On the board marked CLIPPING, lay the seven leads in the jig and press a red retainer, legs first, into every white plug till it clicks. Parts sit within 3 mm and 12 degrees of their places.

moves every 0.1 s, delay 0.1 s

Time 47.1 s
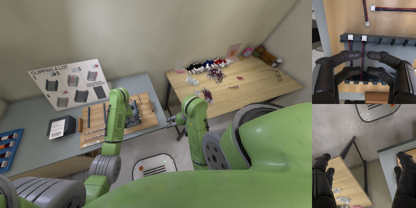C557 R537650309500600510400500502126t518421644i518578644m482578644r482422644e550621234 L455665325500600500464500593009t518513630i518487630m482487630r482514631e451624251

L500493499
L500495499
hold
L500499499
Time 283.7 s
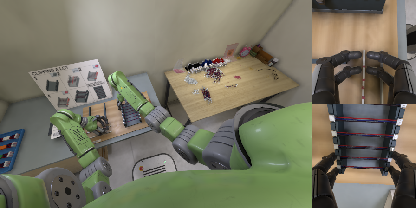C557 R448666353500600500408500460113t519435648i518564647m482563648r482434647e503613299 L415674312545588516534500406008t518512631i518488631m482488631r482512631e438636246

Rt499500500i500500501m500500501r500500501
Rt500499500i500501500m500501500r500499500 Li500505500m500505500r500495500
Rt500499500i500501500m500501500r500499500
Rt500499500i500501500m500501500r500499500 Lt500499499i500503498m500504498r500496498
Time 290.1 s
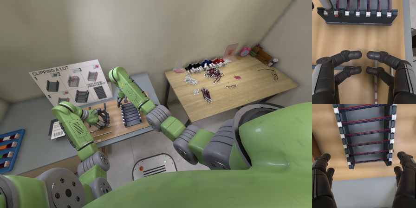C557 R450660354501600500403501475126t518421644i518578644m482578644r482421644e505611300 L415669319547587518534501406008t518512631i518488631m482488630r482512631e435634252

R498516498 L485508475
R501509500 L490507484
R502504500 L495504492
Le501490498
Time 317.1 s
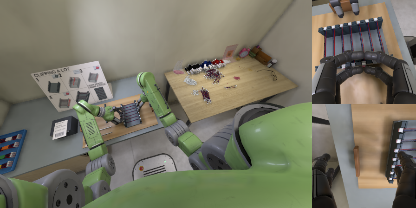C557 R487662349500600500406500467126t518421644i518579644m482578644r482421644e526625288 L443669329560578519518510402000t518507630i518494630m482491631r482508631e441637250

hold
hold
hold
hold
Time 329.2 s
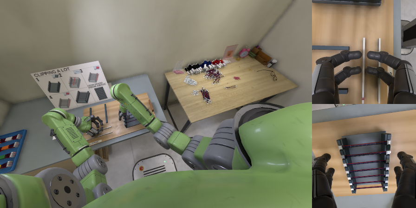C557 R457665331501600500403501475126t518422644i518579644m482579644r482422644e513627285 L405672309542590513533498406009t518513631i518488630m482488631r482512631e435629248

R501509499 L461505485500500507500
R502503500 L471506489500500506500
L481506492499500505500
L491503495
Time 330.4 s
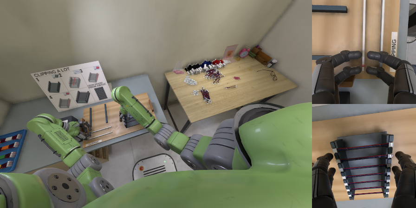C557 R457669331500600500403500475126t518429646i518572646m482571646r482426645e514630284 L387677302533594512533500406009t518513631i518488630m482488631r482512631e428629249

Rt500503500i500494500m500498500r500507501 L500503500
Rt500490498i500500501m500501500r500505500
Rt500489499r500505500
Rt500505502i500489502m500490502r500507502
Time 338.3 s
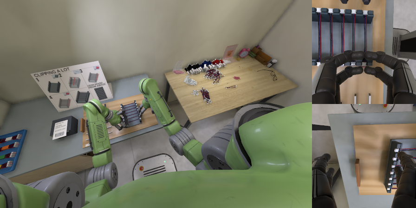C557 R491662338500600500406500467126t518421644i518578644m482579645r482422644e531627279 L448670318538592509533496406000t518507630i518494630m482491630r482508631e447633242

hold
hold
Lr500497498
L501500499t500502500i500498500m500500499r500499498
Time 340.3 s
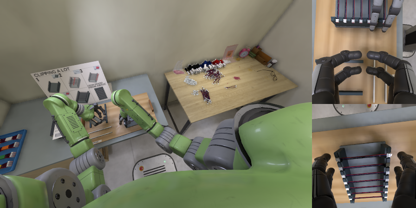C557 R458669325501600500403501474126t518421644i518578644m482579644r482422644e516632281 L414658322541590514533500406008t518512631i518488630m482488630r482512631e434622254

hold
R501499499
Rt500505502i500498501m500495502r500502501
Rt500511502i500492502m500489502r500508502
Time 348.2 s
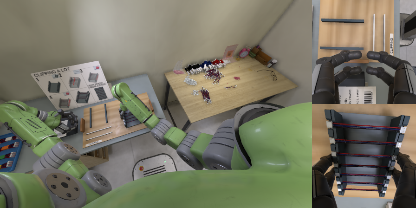C557 R453673339500600500409500458118t518436646i518570646m482565647r482430646e510627290 L377653309541590515533500406008t518512631i518488630m482488630r482512631e415607257

Rt500529502i500452502m500453498r500547502
Rt500533501i500450500m500450496r500550500
Ri500453501
Rr500549501
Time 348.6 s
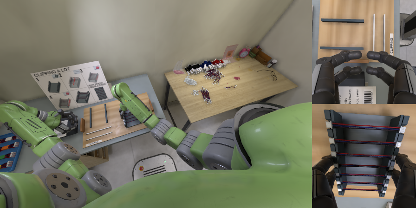C557 R453673339500600500409500459112t518437647i518565647m482562647r482434647e510627290 L377653309541590515533500406008t518512631i518488630m482488630r482512631e415607257

hold
R500498499501499499500m500450496e496503501
R499496499502499496500
R497492498503499492500
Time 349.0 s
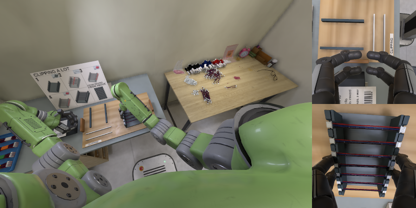C557 R453671339502600500409502459112t518437647i518566647m482562647r482434647e510626290 L377652309541590514533500406008t518512631i518488630m482488630r482512631e414606257

R496489498504499489500
R495488498505499488500
R495488497505499488500
R495488497505499488500
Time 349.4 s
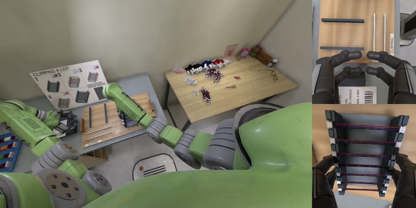C557 R452669338516599505410517459112t518437647i518566647m482562647r482434647e504623289 L377652309541590514533500406008t518512631i518488630m482488630r482512631e415606256

R495488498505499489500t500531501m500450496r500547501
R495489498504499490500
R495490497504499490500
R494485497504500491500m500450496r500548500
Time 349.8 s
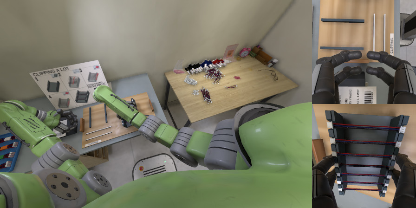C557 R451667338532594511415533460112t518438648i518566647m482562647r482435647e497617289 L377652308541590514533500406008t518512631i518488630m482488630r482512631e415606256

R494486497503500492500
R495488498503500493500i500451500r500548500
R497492497503500493500
R497491497503499494500
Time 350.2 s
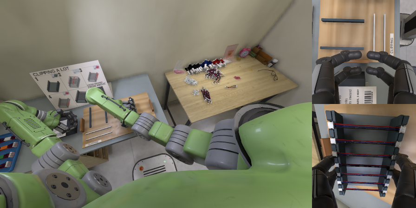C557 R449665337543589515419545462112t518438648i518566647m482563647r482435647e491611289 L377652308541590514533500406008t518512631i518488630m482488630r482512631e415606256

R496491497503499494500
R496492497502500494500
R497492497502500495500
R498492497502500495500
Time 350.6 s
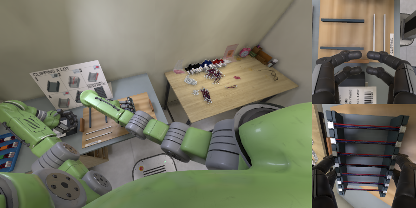C557 R447664336551584518424553463112t518438648i518566647m482563647r482435647e485606289 L377652308541590514533500406008t518512631i518488630m482488630r482512631e415606256

R498492497502500496500
R499492497502500497500
hold
R501494498
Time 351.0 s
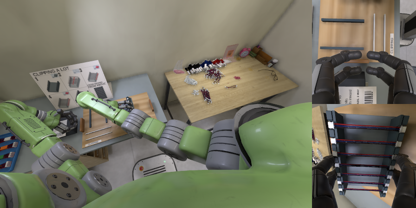C557 R447663336555581520427558464112t518438648i518567647m482563647r482436647e482603289 L377652308541590514533500406008t518512631i518488630m482488630r482512631e415606256

R501494498500500500500
hold
hold
hold
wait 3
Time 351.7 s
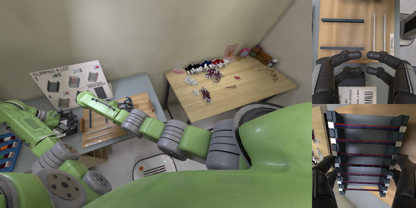C557 R446663336555582519427558464112t518439648i518567647m482563647r482436647e482603289 L377652308541590514533500406008t518512631i518488630m482488630r482512631e415606256

hold
hold
hold
hold
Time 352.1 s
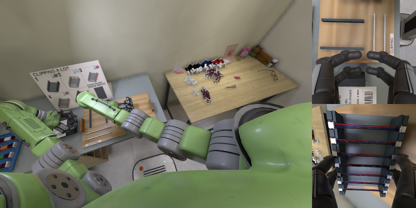C557 R446663336555582519427558464112t518439648i518567647m482563647r482436647e482603289 L377652308541590514533500406008t518512631i518488630m482488630r482512631e415606256

hold
hold
hold
hold
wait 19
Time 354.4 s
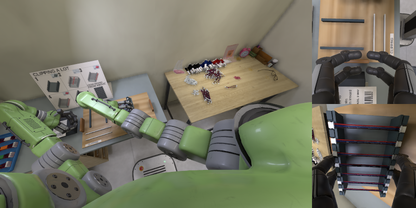C557 R446663336555582519427558464112t518439648i518567647m482563647r482436647e482603289 L377652308541590514533500406008t518512631i518488630m482488630r482512631e415606256

hold
hold
hold
hold
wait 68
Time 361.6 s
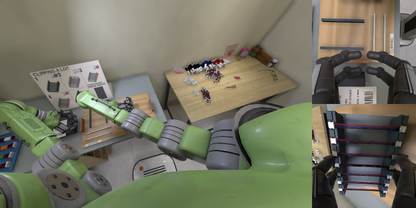C557 R446663336555582519427558464112t518439648i518567647m482563647r482436647e482603289 L377652308541590514533500406008t518512631i518488630m482488630r482512631e415606256

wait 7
R501493498500499500500
R501493499500498500500
R501492500501497499500
R501491500501496499500
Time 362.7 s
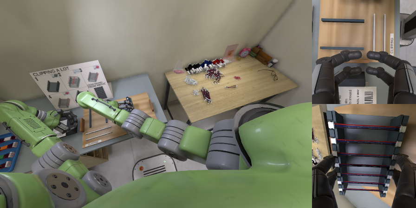C557 R446663336554582520427557463112t518439648i518567647m482563647r482436647e482603289 L377652308541590514533500406008t518512631i518488630m482488630r482512631e415606256

R500490500501494499500
R500490500501492499500
R500490501501492498500
R500491501502491497500
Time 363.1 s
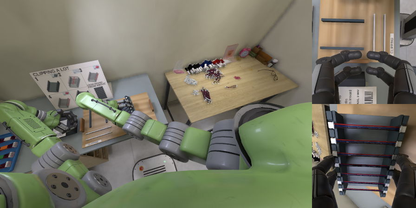C557 R446662338553581525431558457112t518439648i518567647m482563647r482436647e483604288 L377652308541590514533500406008t518512631i518488630m482488630r482512631e415606256

R500490502503490496500
R499490501503490495500
R498490501504489495500
R499492500504489495500
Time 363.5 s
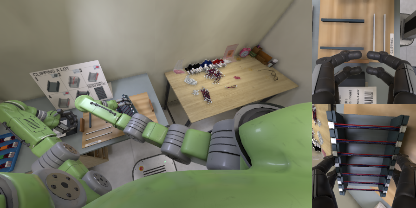C557 R446660339552578535441563449112t518439648i518567647m482564647r482436647e484606286 L377652308541590514533500406008t518512631i518488630m482488630r482512631e415606256

R499492500505489494500
R499493499505488494500
R499494498506488494500
R500494498507489494500
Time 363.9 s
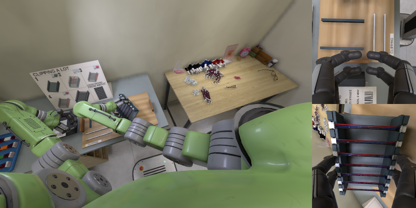C557 R445659341551571548455570444112t518439648i518567647m482564646r482436647e485609282 L377652308541590514533500406008t518512631i518488630m482488630r482512631e415606256

R499493498507490494500
R500493498507491495500
R500494497508491495500
R500495496508492495500
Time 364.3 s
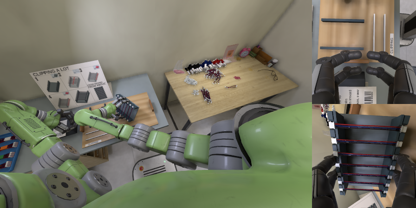C557 R444658341548563562470578445112t518440648i518568646m482565646r482437648e488613277 L377652309541590514533500406008t518512631i518488630m482488630r482512631e415606256

R500495496507494495500
R500495496507495495500
R500495496507496495500
R500495495507498496500
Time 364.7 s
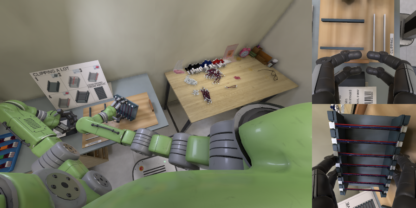C557 R443658341545553572481584450112t518440648i518568646m482565646r482437648e490617274 L377652309541590514533500406008t518512631i518488630m482488630r482512631e415606256

R499495495507499497500
R500496495506499497500
R500495496505500498500
R500495496504500498500
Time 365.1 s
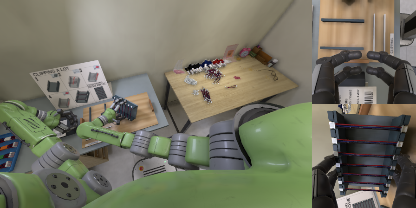C557 R443658340545545577486589457112t518440648i518568646m482565646r482437648e489617272 L377652309541590514533500406008t518512631i518488630m482488630r482512631e415606256

R500494496503500498500i500450502m500448497
hold
hold
R501495498502500500500
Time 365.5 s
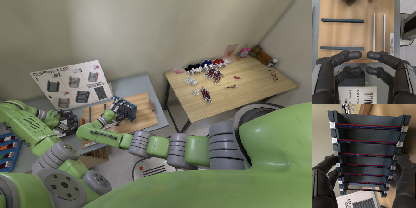C557 R443658339546541578488591459112t518441648i518569646m482566646r482438648e488617272 L377652309541590514533500406008t518512631i518488630m482488630r482512631e415606256

hold
hold
hold
hold
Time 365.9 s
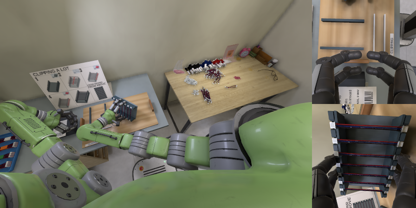C557 R443658339546541579487591460112t518441648i518569646m482566646r482438648e488617272 L377652309541590514533500406008t518512631i518488630m482488630r482512631e415606256

R502494498
hold
R502494498
hold
hold
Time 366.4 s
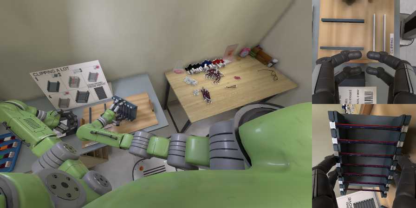C557 R443658339546541579487591460112t518441648i518569646m482566646r482438648e488617272 L377652309541590514533500406008t518512631i518488630m482488630r482512631e415606256

hold
hold
hold
hold
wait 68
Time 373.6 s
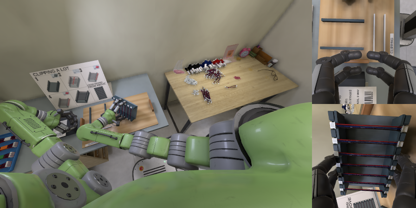C557 R443658339546541579487591460112t518441648i518569646m482566646r482438648e488617272 L377652309541590514533500406008t518512631i518488630m482488630r482512631e415606256

hold
hold
hold
hold
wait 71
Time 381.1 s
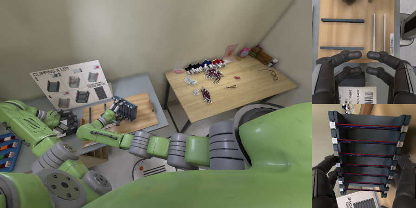C557 R443658339546541579487591460112t518441648i518569646m482566646r482438648e488617272 L377652309541590514533500406008t518512631i518488630m482488630r482512631e415606256

hold
hold
hold
hold
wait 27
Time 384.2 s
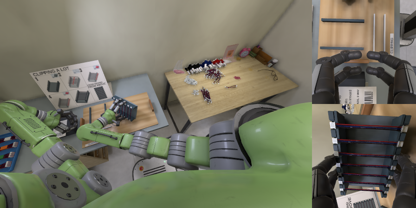C557 R443658339546541579487591460112t518441648i518569646m482566646r482438648e488617272 L377652309541590514533500406008t518512631i518488630m482488630r482512631e415606256

hold
hold
hold
hold
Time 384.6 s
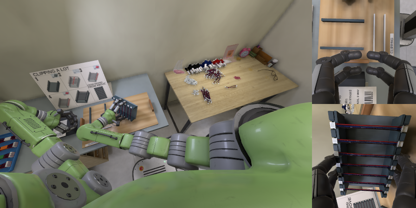C557 R443658339546541579487591460112t518441648i518569646m482566646r482438648e488617272 L377652309541590514533500406008t518512631i518488630m482488630r482512631e415606256

hold
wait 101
R501494498500500500500
R502494499499500501500
R502494500498500502500
